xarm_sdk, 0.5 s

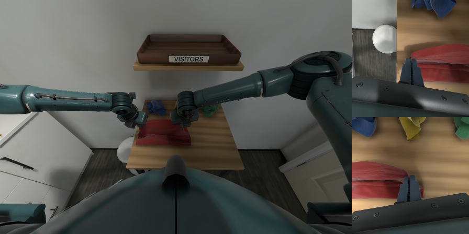R 468 -35 89, 33 0 -95, 19 -98 6, 2. L 468 179 82, 32 -1 -95, -19 -98 -5, 2. Base. Head 0 48. Camera 108 0 539, 67 0 -74, 0 -100 0
right.set_servo_cartesian([467.7, -34.5, 89.3, 176.1, -18.6, 12.3])
right.set_gripper_position(15)
left.set_servo_cartesian([467.8, 178.7, 82.2, -176.8, -18.2, -12.1])
left.set_gripper_position(15)
base.move(0.0, 0.0, 0.0)
head.move(0.1, 48.0)

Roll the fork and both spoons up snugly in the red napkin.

right.set_servo_cartesian([439.4, -33.9, 94.7, 180.1, -19.9, 0.1])
right.set_gripper_position(23)
left.set_servo_cartesian([441.6, 178.3, 87.9, -180.6, -19.5, 0.4])
left.set_gripper_position(23)
base.move(-0.2, -0.1, 0.0)
head.move(0.2, 47.9)
